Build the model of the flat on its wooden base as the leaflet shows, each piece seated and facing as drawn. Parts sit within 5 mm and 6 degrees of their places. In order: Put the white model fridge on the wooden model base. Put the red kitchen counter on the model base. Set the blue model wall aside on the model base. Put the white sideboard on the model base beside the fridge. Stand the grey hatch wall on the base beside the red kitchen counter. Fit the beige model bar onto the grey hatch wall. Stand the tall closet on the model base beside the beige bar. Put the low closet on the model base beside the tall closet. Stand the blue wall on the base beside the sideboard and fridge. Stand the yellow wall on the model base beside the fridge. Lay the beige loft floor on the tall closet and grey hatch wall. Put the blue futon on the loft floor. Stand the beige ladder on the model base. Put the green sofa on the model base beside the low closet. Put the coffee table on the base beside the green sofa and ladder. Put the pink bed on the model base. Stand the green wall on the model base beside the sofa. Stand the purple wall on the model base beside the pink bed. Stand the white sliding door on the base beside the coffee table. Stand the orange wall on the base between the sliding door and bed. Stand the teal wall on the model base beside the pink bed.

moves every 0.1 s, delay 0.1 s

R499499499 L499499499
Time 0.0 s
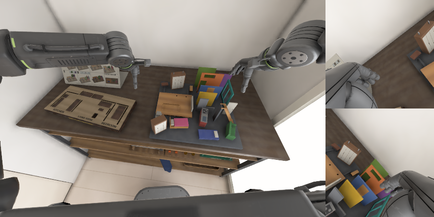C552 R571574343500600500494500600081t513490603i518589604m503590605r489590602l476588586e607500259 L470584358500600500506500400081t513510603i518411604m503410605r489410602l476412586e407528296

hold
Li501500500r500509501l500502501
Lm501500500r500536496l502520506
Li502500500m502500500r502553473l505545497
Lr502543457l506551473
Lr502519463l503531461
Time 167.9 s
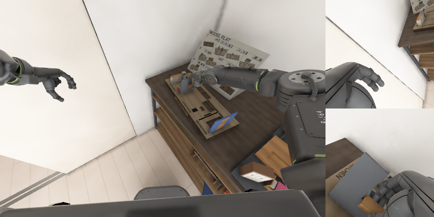C552 R544624394493599514459484590015t513525604i520552605m505552605r492536547l482535543e590554307 L417572325500600500488500401048t512491604i520431606m505430605r492466556l482468550e371544242

R500500500492500496500
hold
hold
hold
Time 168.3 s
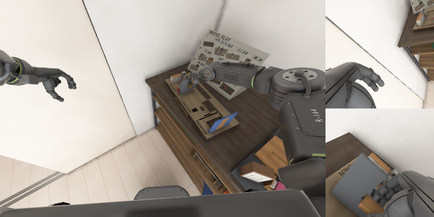C552 R544624394497600505459494591015t513525604i520552605m505552605r492536547l482535543e587554309 L417572325500600500488500401048t512491604i520431606m505430605r492466556l482468550e371544242

hold
hold
R500499499t501506499i500498500m500497499
Rt501500500i500499500m500499500
Rt500499500i500501500m500501500
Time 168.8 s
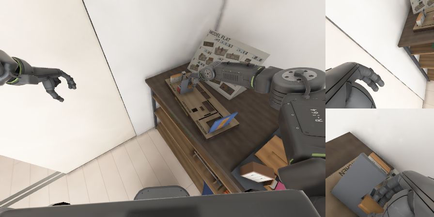C552 R544624394497600505459494591015t513524604i520553605m505552605r492536547l482535543e586554309 L417572325500600500488500401048t512491604i520431606m505430605r492466556l482468550e371544242

Rt500499500i500502500m500502500
Rt500498500i500503500m500503500
Rt500497500i500503500m500503500
Rt500496500i500505500m500505500r500498502l500499502
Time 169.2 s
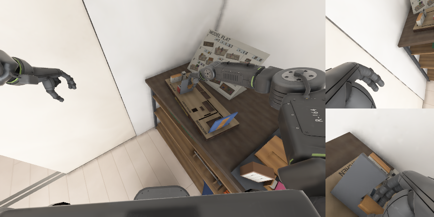C552 R544624394497600505459494591020t513522605i520555605m506555605r492536547l482535543e586554309 L417572325500600500488500401048t512491604i520431606m505430605r492466556l482468550e371544242

Rr500498503
Rm500503500r500499505l501498505
Rr500499504l500500503
Ri500501500l500500503
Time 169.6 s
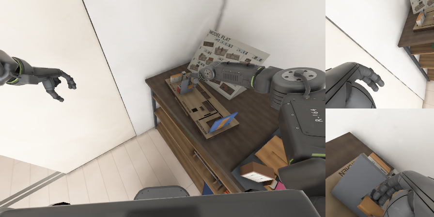C552 R544624394497600505459494591028t513519605i520559605m506559605r492534550l482534546e586554309 L417572325500600500488500401048t512491604i520431606m505430605r492466556l482468550e371544242

Rr500500502
R500494498r500500503l501499502
R500486498
R502473496e506483498
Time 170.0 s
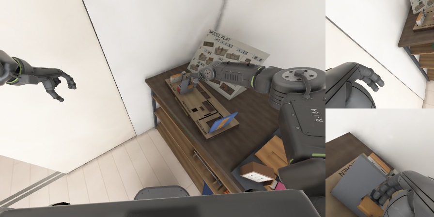C552 R544624394497600505459494591029t513519605i520560605m506560605r492534555l482533549e586554309 L417572325500600500488500401048t512491604i520431606m505430605r492466556l482468550e371544242

R504458492e512475494
R508448483499502500500e520466488
R512444472e529464480
R518446460498504500500e537464471
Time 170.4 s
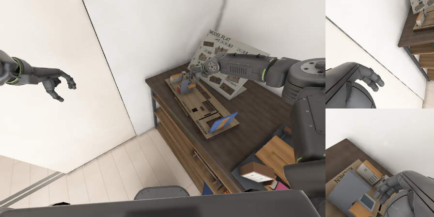C552 R545611392498600505460494591029t513519605i520560605m506560605r492534556l482533550e590547307 L417572325500600499488499401048t512491604i520431606m505430605r492466556l482468550e371544242

R522452450498504500500e542468463
R525458444498505500500e544474457
R526462440498505500500e543482454
R527464439497505500500e541488451
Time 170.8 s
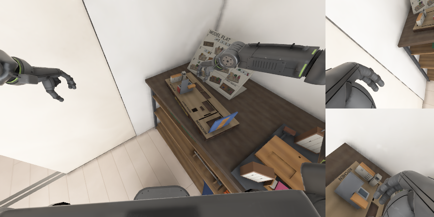C552 R552597378498600505464495593029t513519605i520560605m506560605r492534556l482533550e602536297 L417572325500600499488500401048t512491604i520431606m505430605r492466556l482468550e371544242

R527465438497505499500
R527465438497505499500
R527465438497505499500
R527466439497506499500
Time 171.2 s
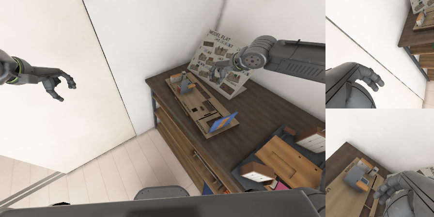C552 R560586359499600503469497595029t513519605i520560605m506560605r492534556l482533550e615533281 L417572325500600499488500401048t512491604i520431606m505430605r492466556l482468550e371544242

R526466440497505499500
R524469444497505499500
R521473451498504499500
R516480463498503499500
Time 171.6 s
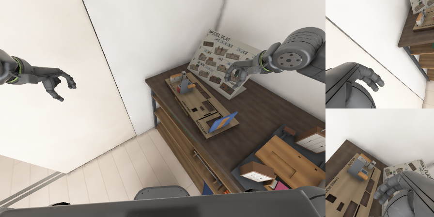C552 R568575342499600501475498597029t513519605i520560605m506560605r492534556l482533550e624538264 L417572325500600500488500401048t512491604i520431606m505430605r492466556l482468550e371544242

hold
hold
hold
R501499498
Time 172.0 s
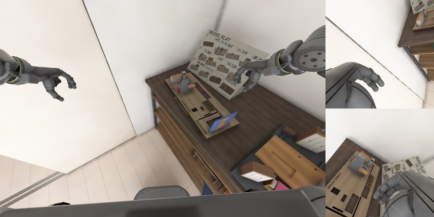C552 R571572335500600500477500597029t513519605i520560605m506560605r492534556l482533550e627543257 L417572326500600500488500401048t512491604i520431606m505430605r492466556l482468550e371544243

hold
hold
B500500499
B500501495
B500501489
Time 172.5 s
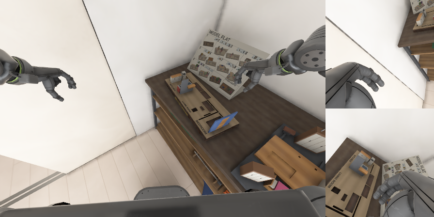C552 R571572335500600500477500597029t513519605i520560605m506560605r492534556l482533550e627543257 L417572326500600500488500401048t512491604i520431606m505430605r492466556l482468550e371544242

B500502482
B501503476
B501503470
B501504464
